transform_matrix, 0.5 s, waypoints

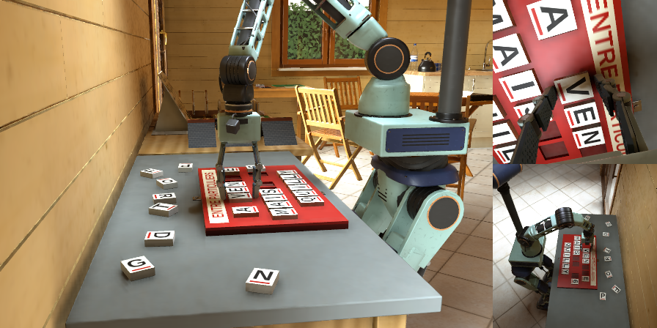R 432 130 32, 0 0 -100, 100 0 0, 65. Base. Camera 550 1231 359, -12 -97 -23, -99 12 0
matrix: -0.001 1.000 -0.001 0.432 1.000 0.001 -0.005 0.130 -0.005 -0.001 -1.000 0.032; gripper: 0.065
base: 0.000 0.000 0.000

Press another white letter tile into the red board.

matrix: -0.009 1.000 -0.006 0.434 1.000 0.009 -0.003 0.134 -0.003 -0.006 -1.000 0.046; gripper: 0.066
